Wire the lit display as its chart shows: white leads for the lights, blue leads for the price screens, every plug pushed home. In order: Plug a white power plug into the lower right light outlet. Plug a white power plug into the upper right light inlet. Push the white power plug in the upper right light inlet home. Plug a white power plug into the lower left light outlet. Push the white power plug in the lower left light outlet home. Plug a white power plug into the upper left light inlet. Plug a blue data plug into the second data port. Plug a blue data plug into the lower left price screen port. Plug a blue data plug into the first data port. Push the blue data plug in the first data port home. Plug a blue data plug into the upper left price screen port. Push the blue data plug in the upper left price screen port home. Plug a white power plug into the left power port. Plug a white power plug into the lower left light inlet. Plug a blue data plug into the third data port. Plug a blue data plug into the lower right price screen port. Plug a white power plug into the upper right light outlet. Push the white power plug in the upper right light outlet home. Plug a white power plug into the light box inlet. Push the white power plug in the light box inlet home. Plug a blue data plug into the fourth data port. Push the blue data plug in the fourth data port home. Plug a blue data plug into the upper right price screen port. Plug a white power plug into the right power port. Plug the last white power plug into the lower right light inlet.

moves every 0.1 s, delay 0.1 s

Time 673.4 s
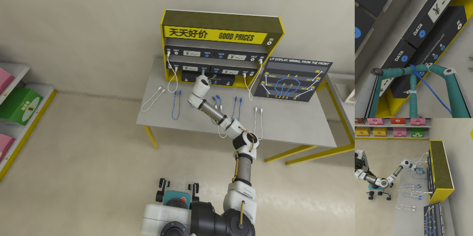C563 R543695435520556581504582443005t500495697i510505699m490504699e581676305

hold
hold
Rt500509497i475491489m526492489
hold
hold
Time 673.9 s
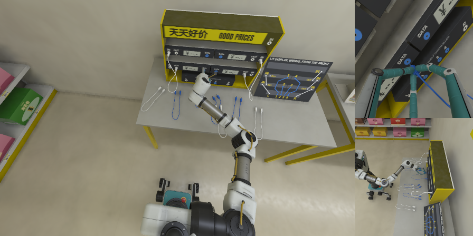C563 R544695437519555581505582443005t500495697i510505699m490505699e580676305

Ri475492489m525492489
hold
R499499501
R499500504502499499500
R499500507503498499500
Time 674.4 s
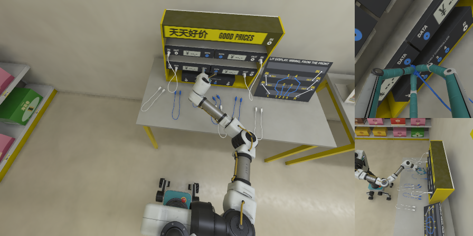C563 R544695437519555581505582443005t500495697i510505699m490505699e580676305

R499500507502498499500
R500499507t500508497i475493489m526493489
R500499506
R500499505
R500499504t500507498
